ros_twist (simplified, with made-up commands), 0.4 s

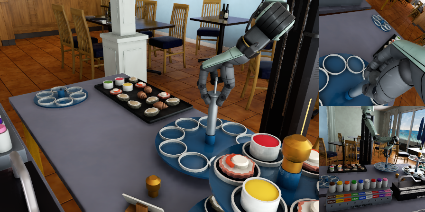R 536 385 200, 2 1 -100, 58 -81 1, 16, tips 21 36 148, 32 68 149, 8 75 150, -14 51 67. Base. Camera 902 1035 517, -27 -86 -43, -96 29 1

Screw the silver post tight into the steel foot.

twist: {linear: {x: 0.011, y: 0.003, z: 0.003}, angular: {x: 0.00, y: -0.05, z: -0.01}}
gripper: {position: 0.001}
thumb: {thumb_x: 0.000, thumb_y: 0.000, thumb_z: 0.000}
index: {index_x: 0.000, index_y: 0.000, index_z: 0.000}
middle: {middle_x: 0.000, middle_y: 0.000, middle_z: 0.000}
ring: {ring_x: 0.000, ring_y: 0.000, ring_z: 0.000}
cmd_vel: {linear: {x: 0.000, y: 0.000}, angular: {z: 0.000}}
